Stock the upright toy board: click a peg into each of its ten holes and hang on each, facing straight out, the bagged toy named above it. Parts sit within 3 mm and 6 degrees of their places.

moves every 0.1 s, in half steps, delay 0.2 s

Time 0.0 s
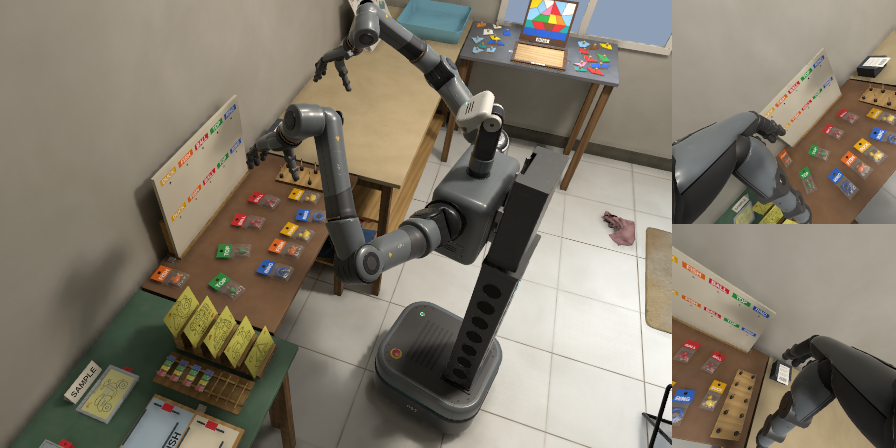C546 R502711609499600499418500557096t517487622i529606624m506607625r482607621e592711624 L465710501499600500582501443096t517513622i529394623m506393625r482393621e515729434

hold
R500494500 L500494500
R500482500e500482500 L500482500e500482500
R500466500e501466502 L500466500e503464497
R502454499e500456500 L503454500e498456501
R503446500e499452496 L503446500e492456509
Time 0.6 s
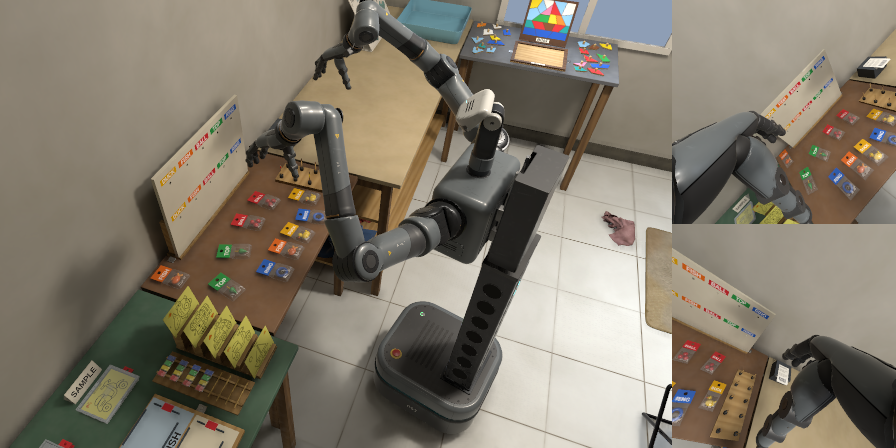C546 R502708609500600499418500557096t517487622i529606624m506607625r482607621e592709624 L465707501499600500582500443096t517513622i529394623m506393625r482393621e515727434

R501452502e500456497 L500452500e497458505
R500460500e500460500 L500460500e498460501
R500462500e500460500 L500462500e500460500
R500460500e500460500 L500460500e500460500
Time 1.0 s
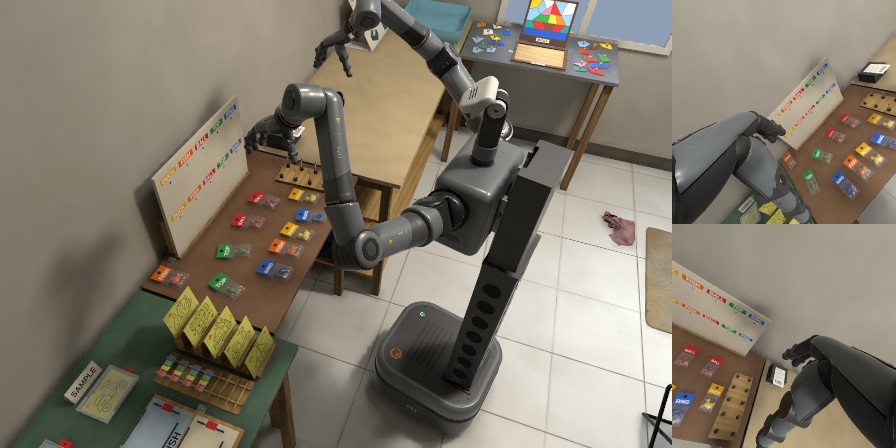C546 R502698609499600499418500557096t517487622i529606624m506607625r482607621e592699623 L465697501499600500582501443096t517513622i529394623m506393625r482393621e514718435

R500466500e500464503 L500464500e503462495
R500478500e502472506 L500478500e510466490
hold
hold
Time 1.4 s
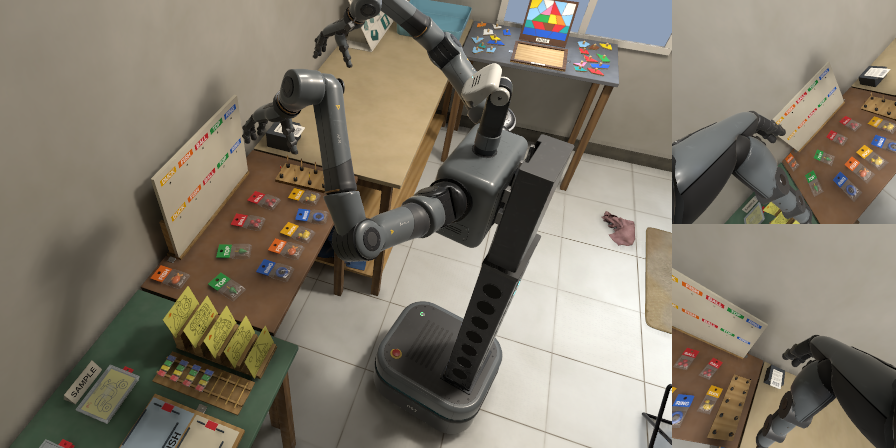C546 R502690609499600499418500557096t517487622i529606624m506607625r482607621e592691624 L465688501499600500582501443096t517513622i529394623m506393625r482393621e514709435

hold
hold
hold
hold
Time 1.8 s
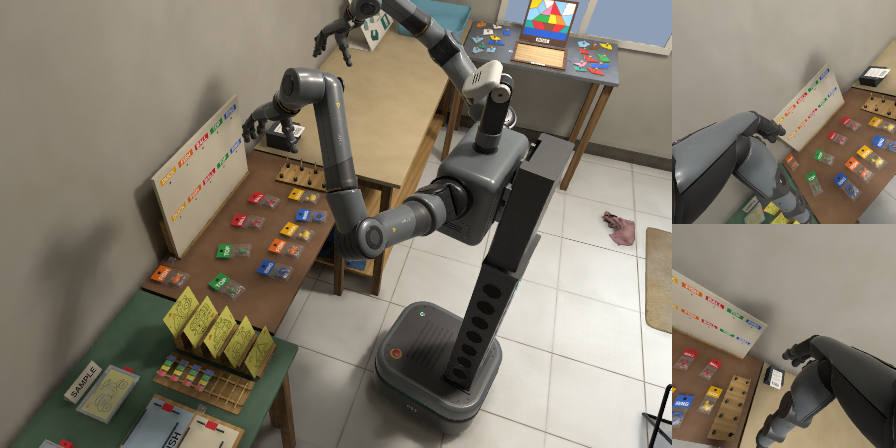C546 R502690609499600499418500557096t517487622i529606624m506607625r482607621e592689624 L465688501499600500582500443096t517513622i529394623m506393625r482393621e515707434

R501500494497500500500
R497504484490498500500
R494510474484498500500
R494514464477498500500
R494514451470496501500
